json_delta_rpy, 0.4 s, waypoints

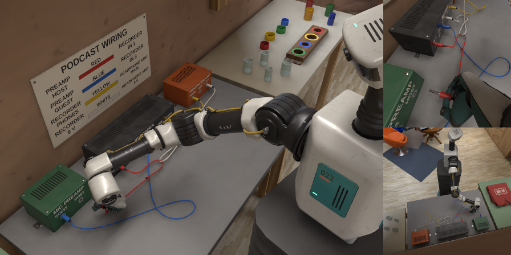R 317 -607 51, 42 -37 -83, -90 -9 -42, 3, tips 18 34 106, 18 58 108, 7 45 62, -10 43 56, -22 42 51. Base. Camera 613 155 1106, -50 -54 -67, -73 68 0

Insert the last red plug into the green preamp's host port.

{"arm": {"position": {"x": 18.6, "y": -21.9, "z": -20.8}, "rotation": {"roll": -0.6, "pitch": -0.9, "yaw": 3.6}, "grip": 0.00, "thumb": {"thumb_x": 1.2, "thumb_y": 9.0, "thumb_z": -4.1}, "index": {"index_x": 1.8, "index_y": -9.4, "index_z": -5.3}, "middle": {"middle_x": 0.0, "middle_y": 0.0, "middle_z": -0.1}, "ring": {"ring_x": -0.1, "ring_y": 0.2, "ring_z": 0.0}, "little": {"little_x": 0.4, "little_y": 0.0, "little_z": -0.1}}, "base": {"forward": 0.1, "left": 0.0, "turn_left": 0.0}}
